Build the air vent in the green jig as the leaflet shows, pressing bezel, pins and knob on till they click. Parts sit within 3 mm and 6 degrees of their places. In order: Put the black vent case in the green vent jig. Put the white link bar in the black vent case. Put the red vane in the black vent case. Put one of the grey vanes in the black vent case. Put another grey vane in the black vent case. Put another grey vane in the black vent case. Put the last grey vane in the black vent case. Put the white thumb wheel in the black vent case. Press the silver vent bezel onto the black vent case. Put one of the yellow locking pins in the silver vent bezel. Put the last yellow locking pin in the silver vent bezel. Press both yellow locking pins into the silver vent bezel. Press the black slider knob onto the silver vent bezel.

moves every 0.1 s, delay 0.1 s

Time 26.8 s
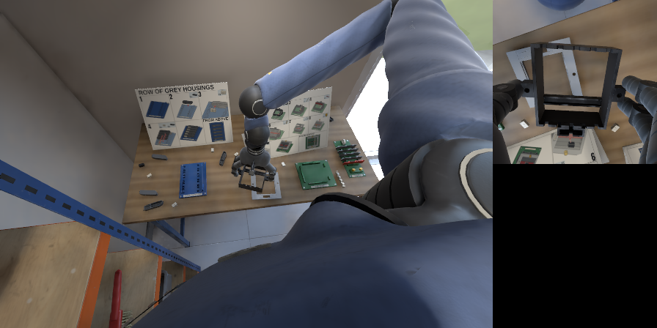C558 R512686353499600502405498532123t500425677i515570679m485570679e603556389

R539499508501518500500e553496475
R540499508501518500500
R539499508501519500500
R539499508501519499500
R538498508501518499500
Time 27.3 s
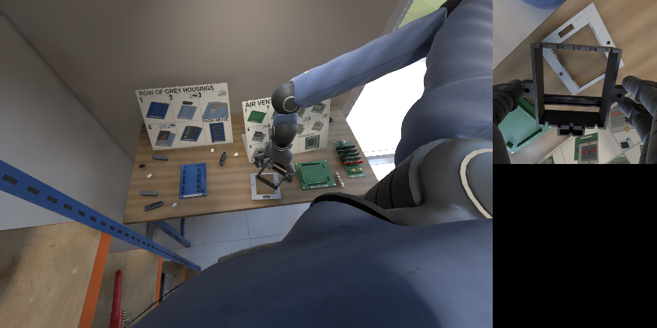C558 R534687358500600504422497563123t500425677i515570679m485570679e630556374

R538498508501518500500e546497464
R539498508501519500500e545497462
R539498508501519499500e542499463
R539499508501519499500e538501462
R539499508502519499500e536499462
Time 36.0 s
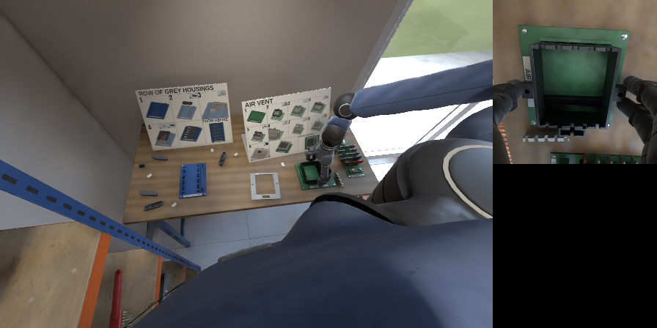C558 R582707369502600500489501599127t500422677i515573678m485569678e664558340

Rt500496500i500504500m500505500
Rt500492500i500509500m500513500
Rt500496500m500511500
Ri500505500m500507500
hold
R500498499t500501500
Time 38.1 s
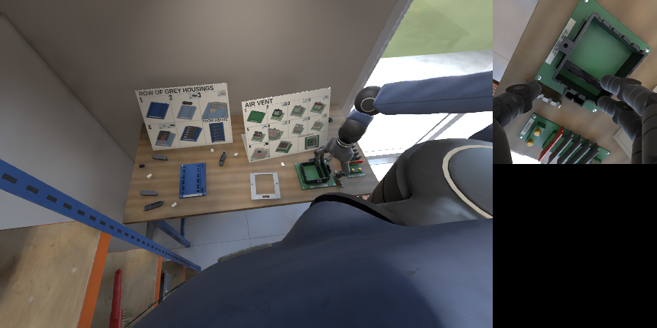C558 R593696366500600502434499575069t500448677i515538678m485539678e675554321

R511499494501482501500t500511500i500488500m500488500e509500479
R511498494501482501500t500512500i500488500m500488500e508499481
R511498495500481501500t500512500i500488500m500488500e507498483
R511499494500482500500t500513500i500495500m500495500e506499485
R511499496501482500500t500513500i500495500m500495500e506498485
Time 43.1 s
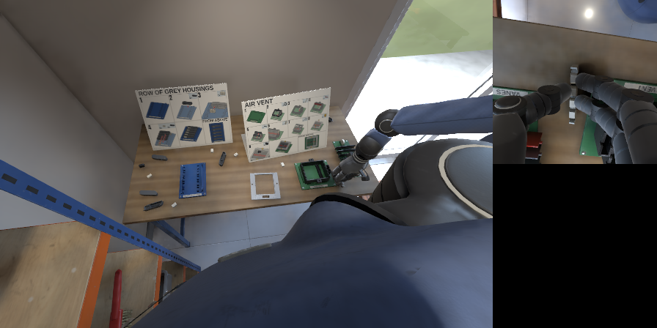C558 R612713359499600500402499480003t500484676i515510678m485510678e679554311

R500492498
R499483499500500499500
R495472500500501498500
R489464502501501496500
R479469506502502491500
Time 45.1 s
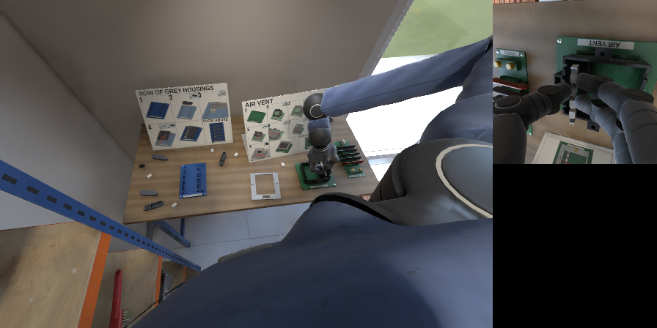C558 R588700367536593504407536489003t500484676i515510678m485510678e648564358

R498506498502500497500
R497510498502499495500e481507517
R496513499503499494500e474506523
R496513499503500495500e474505521
R498511498502500496500e480505515
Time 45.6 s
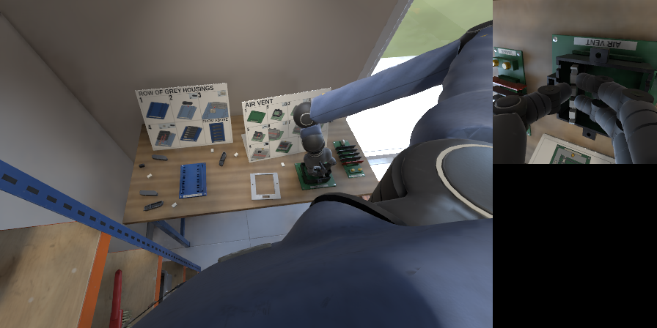C558 R587706367543590508411544490003t500484676i515510678m485510678e637567368

R499508497e488503508
R500506498500500499500e495503503
hold
R499500499
hold
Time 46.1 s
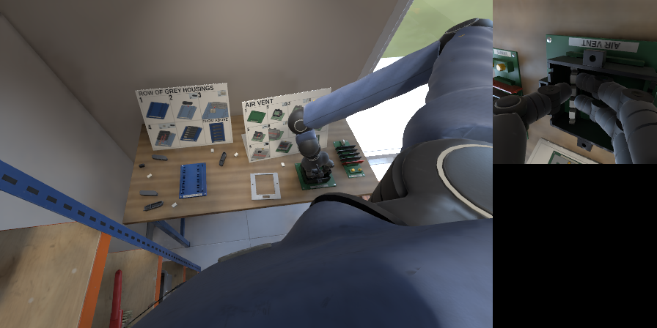C558 R587709367545589509412546490003t500484676i515510678m485510678e633568371

hold
R499499498
Rt500506498i500494498m500495498
R499499498t500502499i500498499m500498499
R499499499t500499500i500501500m500501500
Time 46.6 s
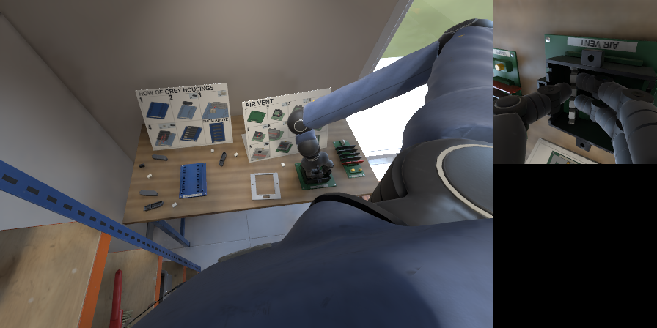C558 R587710367545589509412546490004t500484676i515510678m485510678e633569371

Rt500498500i500502500m500502500
Ri500502500m500502500
hold
Rm500501500
R499495498t500502500i500501500
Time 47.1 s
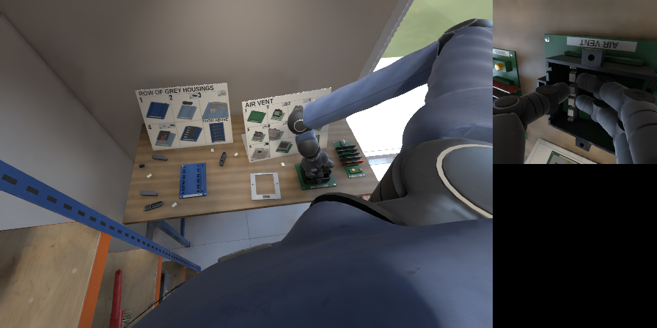C558 R587710367545589509412545490008t500482676i515512678m485513678e633569371

R499491498
R499486499t500501500i500504500m500503500
R499483498500500501500
R500485498499500504500t500499500
R500488498499500508500
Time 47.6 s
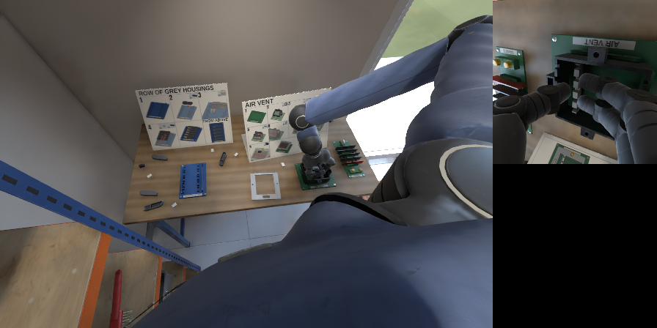C558 R587703367542590508410543490010t500483676i515516678m485515678e638565367

R500488499498500512500
R501486499497500515500
R501485499497500517500
R501486499497500517500
R501487500497500517500
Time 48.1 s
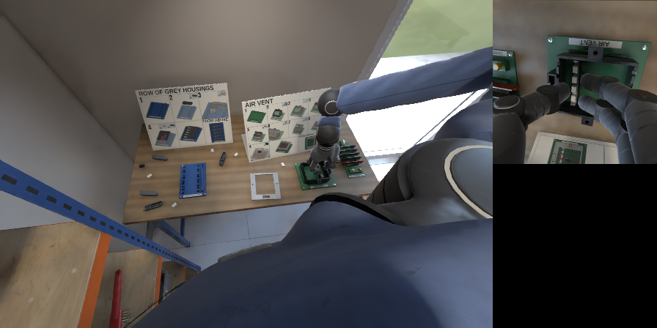C558 R586697367517598503402518488011t500483676i515516678m485516678e661558343

R500488500498500515500
R500490500499500511500
R500494500499500507500
hold
R499498499500500502500
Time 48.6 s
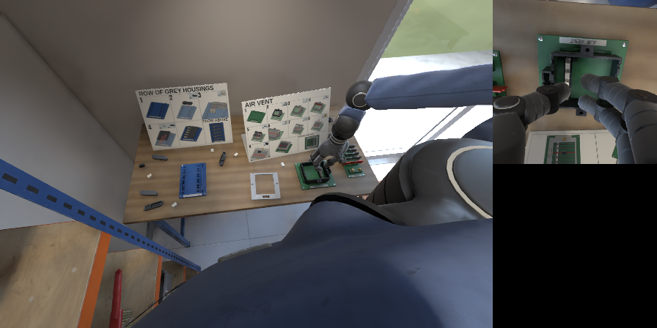C558 R586694367501600500401501488011t500483676i515516678m485516678e671556328

hold
hold
Rt500499501m500501501
Rt500489505i500511504m500511504
Rt500469508i500535507m500535507
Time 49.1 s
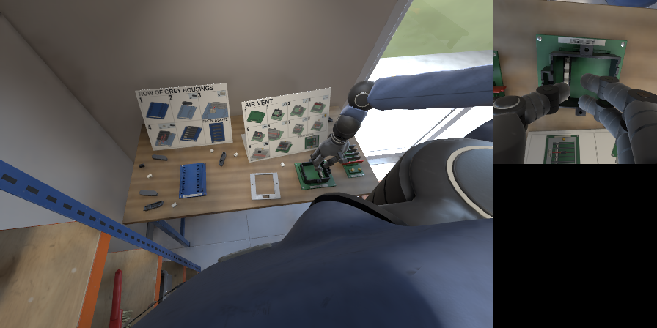C558 R586694367500600501401500488015t500481678i515518679m485518679e672555327

Rt500446505i500559504m500556504
Rt500439497i500562497m500558498
Ri500545493m500544494
Rt500473493m500525494
Rt500488496m500512496
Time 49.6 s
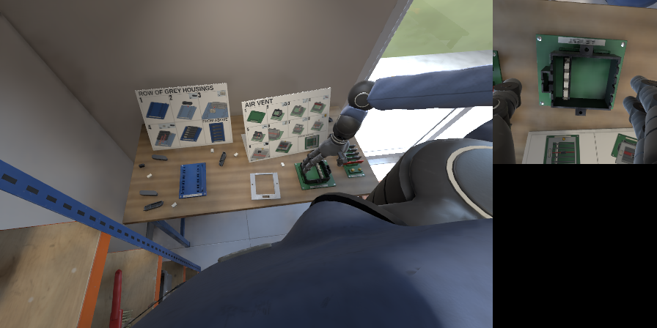C558 R586694367500600501401500488152t500412679i515588679m485586680e672555327

hold
R500498499t500504499i500497499m500498499
R502499500500498500500t500513500i500488500m500489500
R504499500500495499500m500488500
R509499501500491499500t500510499i500489499m500489499
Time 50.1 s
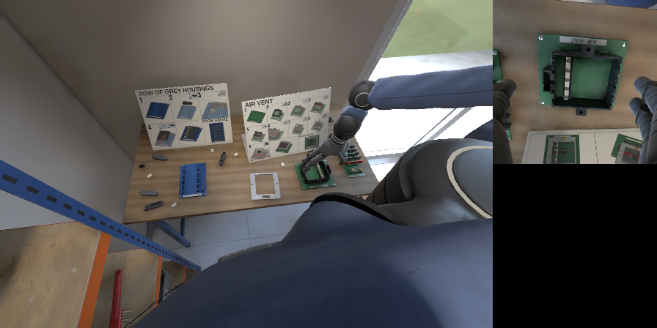C558 R587694368500600500401500484140t500418677i515580679m485580679e672555326

R512499502501488499500t500508499i500490499m500490499
R515499503501485499500i500489500m500489500
R516499503501483498500t500506500i500488500m500488500
R516500504501483498500t500506500i500488500m500487500
R516500505501484498500t500508500i500488500m500488500
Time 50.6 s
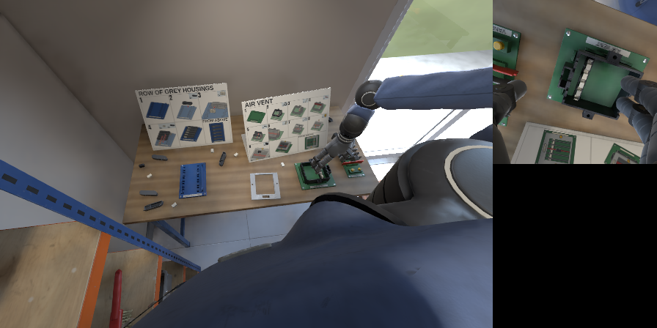C558 R595694370502600502410503457113t500428677i515564678m485564678e675554322

R517499504501484499500t500508500i500488500m500488500e506500486
R516499504501483499500t500508500i500488500m500488500e506501485
R517499503501483498500t500509500i500488498m500488497e507501486
R516499504502483498500t500509500i500488492m500488492
R516500504502483499500t500510500i500488487m500488487
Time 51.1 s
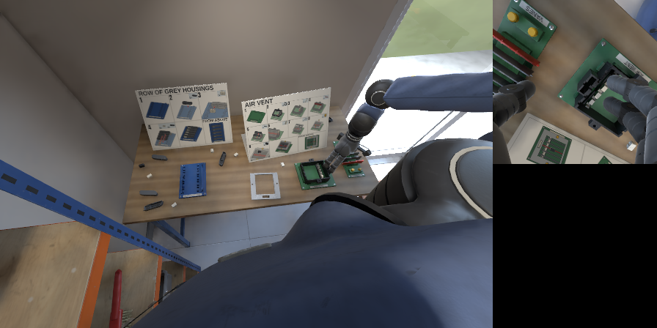C558 R605695373504600504428506430082t500441677i515545676m485545675e678554315

R516499504501484499500t500510500i500488484m500487485
R517499504501484499500t500510498i500489489m500489489
R517499504502483499500t500512490i500489494m500489494
R517499504502483499500t500512486i500490499m500491499
R517499504502483499500t500512485i500487500m500488500
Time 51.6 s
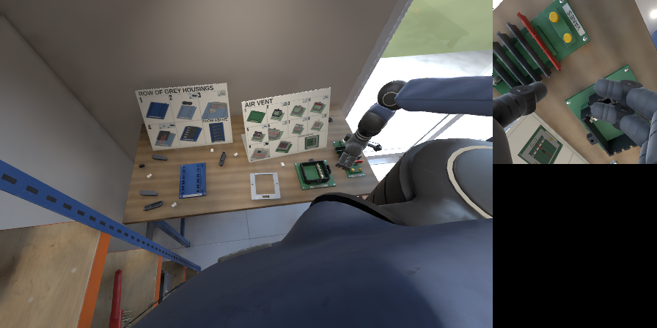C558 R614695376503600508454508411047t500458669i515528660m485528660e680553307

R516499504502483499500t500511490i500488500m500488500
R517499503502484499500t500508495i500493500m500489500e507500483
R517499503502484500500t500507499i500494500m500495500
R516500503502483500500t500505500i500496500m500497500
R517499504502483500500t500506500
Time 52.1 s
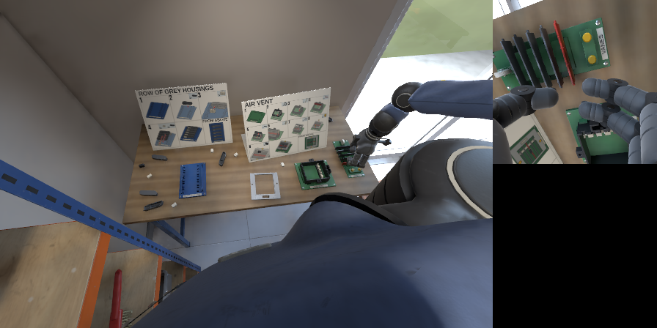C558 R624696379501599512488512401021t500472659i515515661m485515660e683552300

R516499504502484500500t500512500
R515502503502485500500t500503499i500498499m500498499
R513505503502487500500t500504498i500497498m500497498
R508512502502491500500t500505500i500500499m500499500e500502500
R505519500501495500500t500505500i500501500e498504507
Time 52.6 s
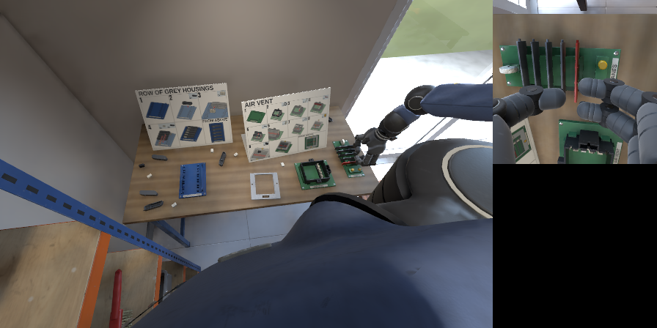C558 R631699381498599514511514402011t500479658i515512659m485513659e684550296

R502518500t500505501m500501501e498503511
R500513500t500501499i500499500m500499499e498502510
R499507499t500501500i500500501m500501500
Rt500501500
hold
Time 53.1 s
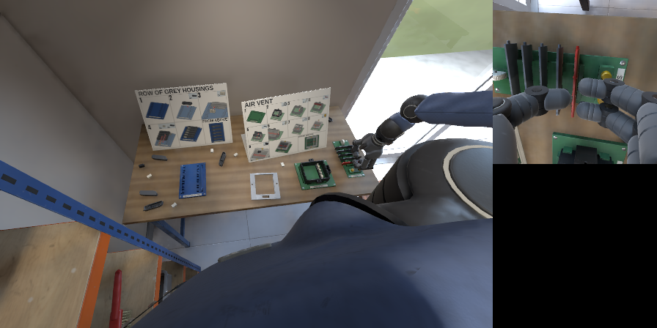C558 R632706381498599514512514402007t500484658i515514660m485514660e683552299

hold
R500498499500499500500
hold
R499501500
R499506501
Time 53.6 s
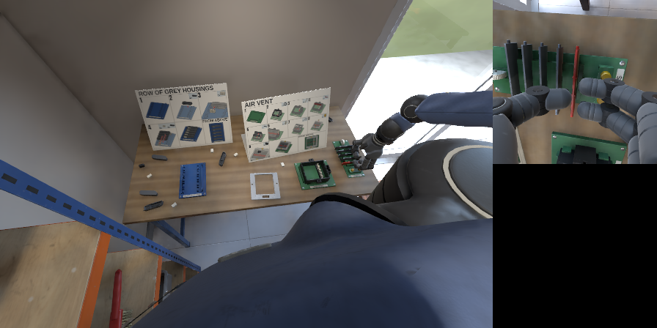C558 R632707382498599514513514402007t500485658i515514660m485514660e683552300

R500510502
R500510501500501499500
R500507499
R499503497500500500500
R500501496
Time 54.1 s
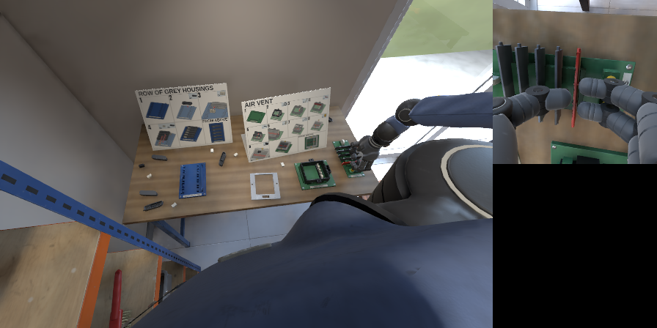C558 R632711382498599514512514402007t500485658i515514660m485514660e681552304

hold
hold
Rt500504500i500495499m500496500
Rt500505500m500495500
Ri500495500
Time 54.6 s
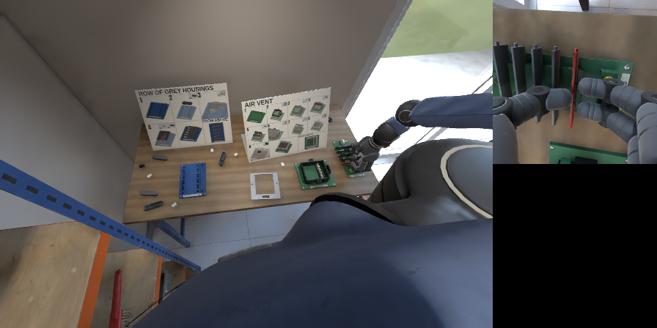C558 R632711382498599514513514402002t500487658i515511660m485512660e681552304

Rt500504500i500496500m500495500
Rt500499500i500501500m500500499
Rt500501498i500499498m500499499
Rt500502497i500498498m500499498
Rt500504498i500497499m500497499
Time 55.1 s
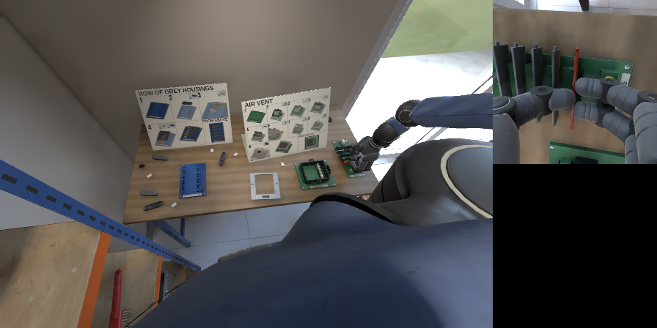C558 R632711382498599514513514402000t500488658i515509659m485509659e681552304

hold
R499497499
R499492498
R500484497
R499472497
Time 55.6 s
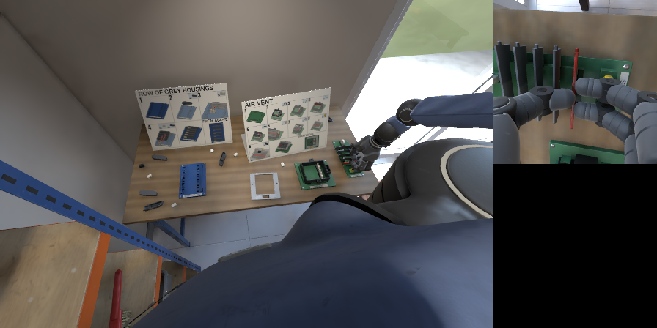C558 R632707381498599514513514402000t500489659i515509660m485509660e682552302

R496464497e506498480
R486469496499500500500e503501490
R474479493497500501500e499503504
R460490491496500501500e494503520
R450497488496500501500e491504529
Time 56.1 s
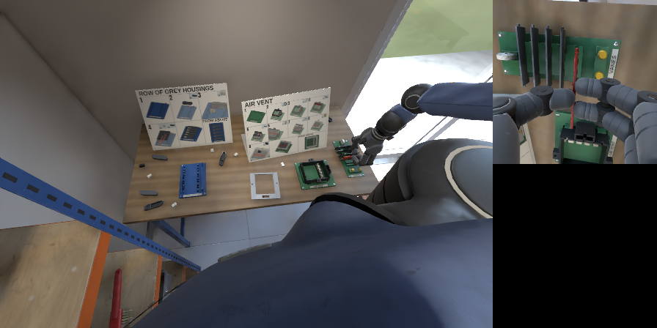C558 R621695379497599511512511401000t500489659i515509660m485509660e683552300

R446499487495500501500e489505535
R445499486495500502500
R446498486495499502500
R447499485495499502500
R454500487496500502500
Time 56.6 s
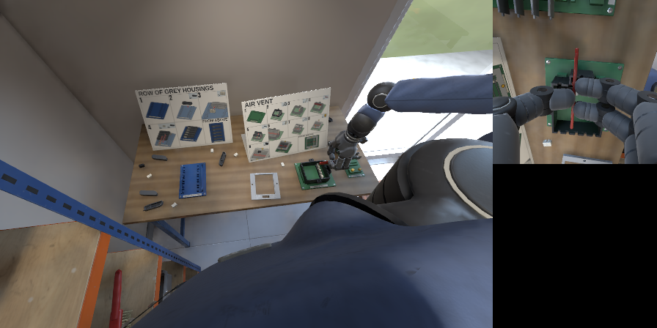C558 R592696372495600503513503401000t500489659i515509660m485509660e676554319

R463502490497500502500
R478507494
R491510497499500501500
R498506498
R500501498
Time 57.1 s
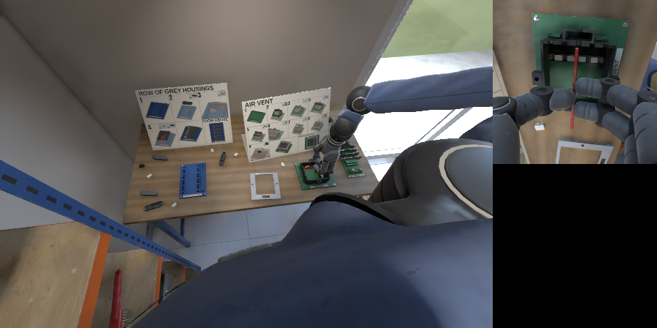C558 R582700369493600500513500401000t500489659i515509660m485509660e670556329

hold
hold
R500501498503500500500
R501503497506500500500
R502504496
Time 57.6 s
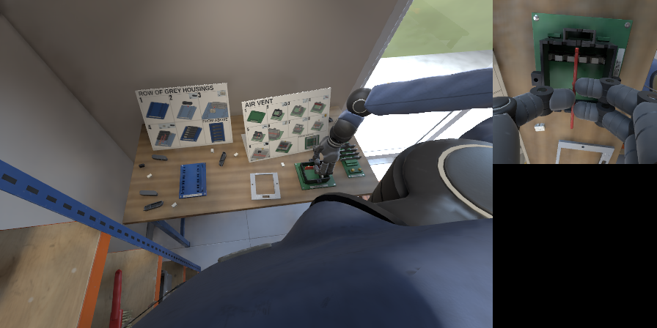C558 R582701369493600504513504401000t500489659i515509660m485509660e671556328

R501504498
R499503500
R499502500
R500501499
R501500498
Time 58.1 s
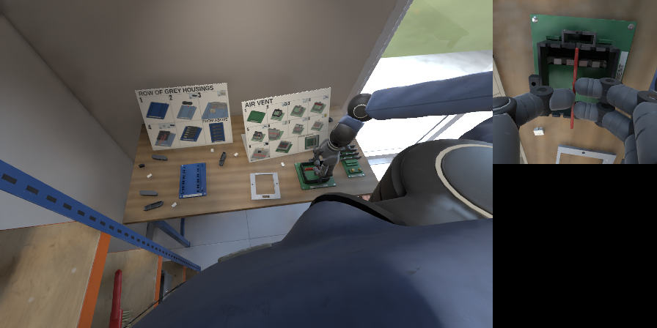C558 R582703369493600505513506401000t500489659i515509660m485509660e671556328

R501500498
R501500498
R500501499
R499502499
R498503498501501498500
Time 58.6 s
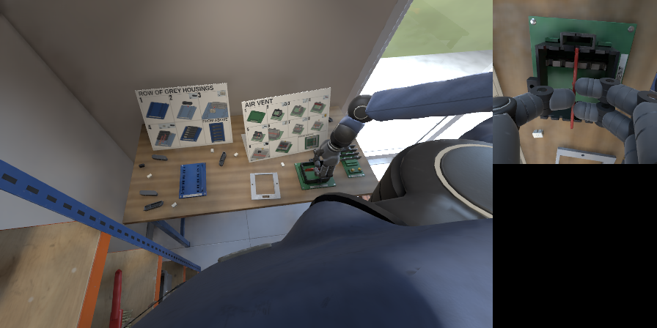C558 R583705369493600505513506401000t500489659i515509660m485509660e671556329

R498503498502501495500
R498502499502500495500
R498502499501500497500
R499502498501500498500
R500502498
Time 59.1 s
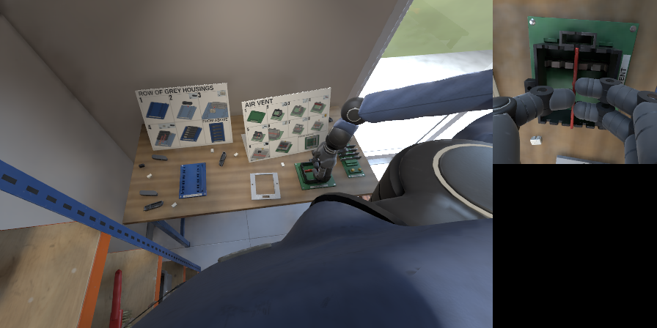C558 R582706368499600507512507401000t500489659i515509660m485509660e668558333

hold
hold
hold
R499498499498500500500
R499498499497500500500
R499499500496500499500
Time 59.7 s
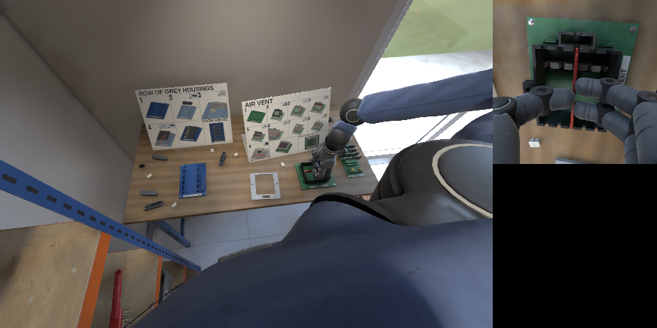C558 R582707368499600505512505401000t500489659i515509660m485509660e667558335

R499499500496500499500t500502499
Rt500501500i500499500m500499500
Rt500499500i500501500m500501500
Rt500498500i500503500m500503500
hold
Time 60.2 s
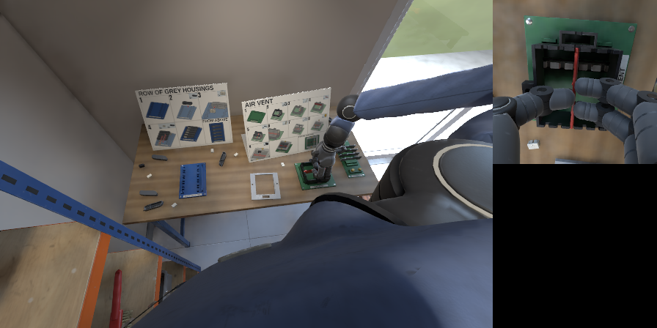C558 R582707369500600501512501401000t500488659i515509660m485509660e666559336

hold
R499498499
R499497499
R500495498
R500491498
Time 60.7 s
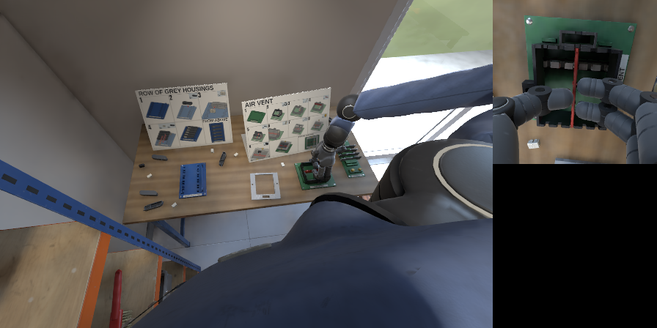C558 R582706368500600501513501401003t500487659i515512660m485512660e666558336

R500485499t500498500i500502500m500502500
R501478500
R505474500
R514480504501500500500
R525489509502500500500
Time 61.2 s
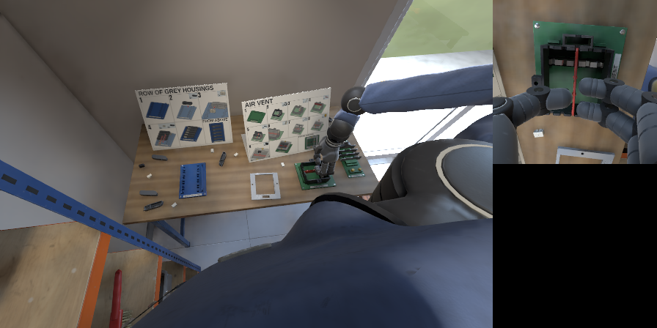C558 R584697369500600502512502401007t500485659i515514660m485514660e671556329

R536495513503500500500e517496466
R543498516504500500500e520497462
R546499517504500501500
R546499516504500501500
R546498516504500500500
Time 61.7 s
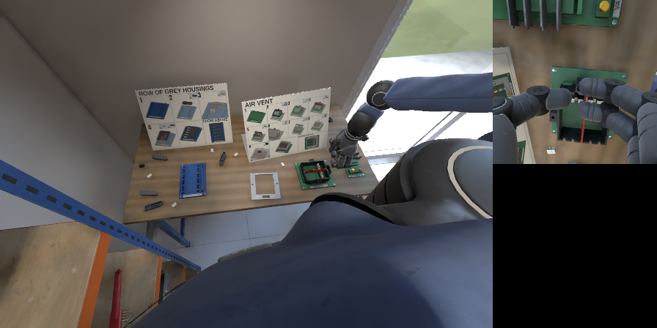C558 R606696378498600507512507401007t500485659i515514660m485514660e679553310

R545498516504500500500e509498472
R543501516504500500500e507500477
R538505513504500500500e505500483
R526512509
R515517505
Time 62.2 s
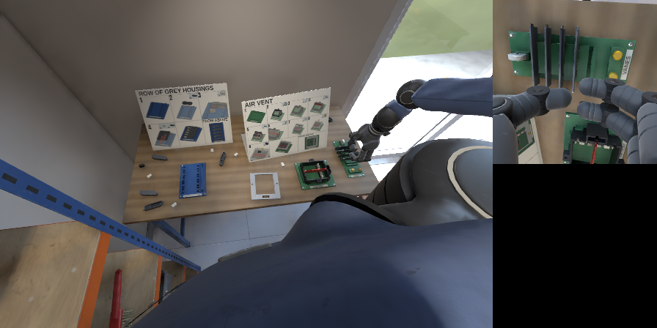C558 R629698387498599513513513402007t500485659i515514660m485514660e683552301

R505517502
R501513500
R499506498
hold
R500498498
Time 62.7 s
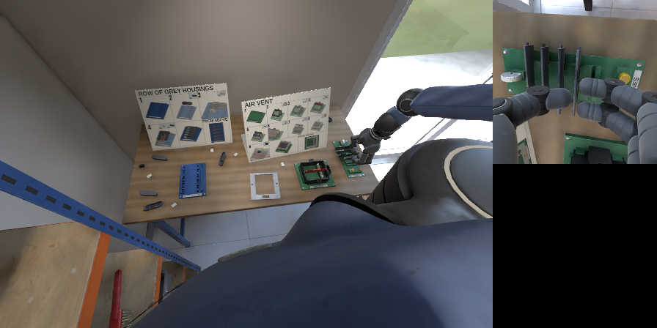C558 R631705388498599513513514402007t500485659i515514660m485514660e682553304

hold
hold
hold
R499499500
hold
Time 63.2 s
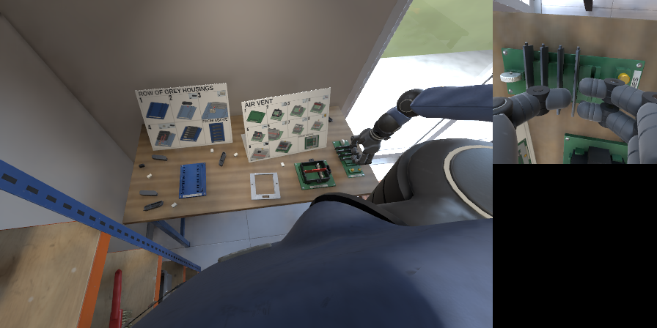C558 R631705388498599514513514402007t500485659i515514660m485514660e681553304

R499498499
hold
hold
hold
R499504499500501500500
R499510500
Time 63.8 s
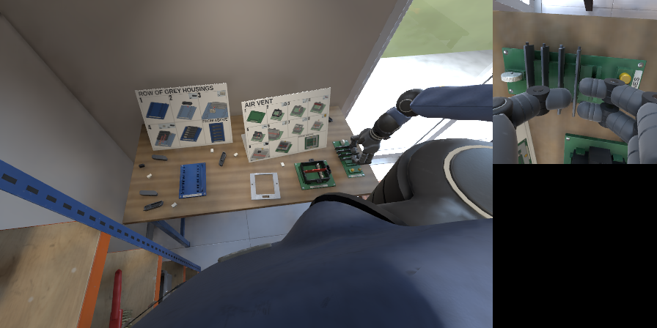C558 R631705388498599514512514402007t500485659i515514660m485514660e681553305

R499511500
R499509500
R499506497
R500503495
hold
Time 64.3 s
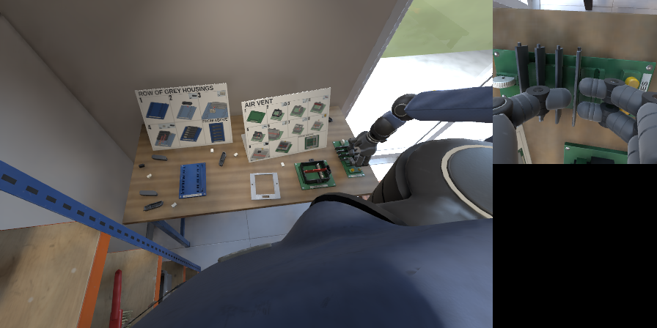C558 R631711388498599513512514402007t500485659i515514660m485514660e680553309

hold
hold
Rt500506500i500495500m500495500
hold
Ri500495500m500495500
